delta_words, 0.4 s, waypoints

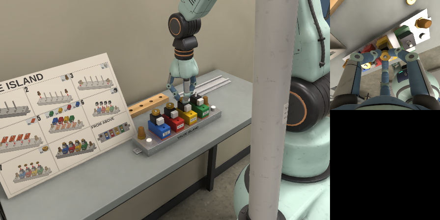R 49 472 814, -1 100 0, 93 1 -35, 19, tips 0 -17 146, 16 7 146, -15 9 146. Base. Camera 586, -2 54 84, 100 3 0

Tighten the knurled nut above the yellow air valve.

R right 1 up 1 near 1 cw 19 close 1t500498500i501501500m499501500 B500500500
